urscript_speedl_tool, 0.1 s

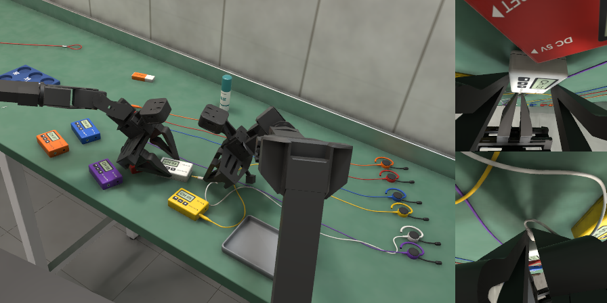R 9 637 721, -59 78 20, -29 3 -96, 5. L -67 634 748, 72 69 -7, 26 -17 95, 45. Camera 659, 5 62 78, 100 -8 0

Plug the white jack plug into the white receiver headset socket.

speedl(in_tool([0.003, 0.008, 0.000, -0.04, 0.01, 0.01]), a=5) # right
rq_move(255) # right
speedl(in_tool([0.000, 0.000, 0.000, 0.00, 0.00, 0.00]), a=5) # left
rq_move(118) # left
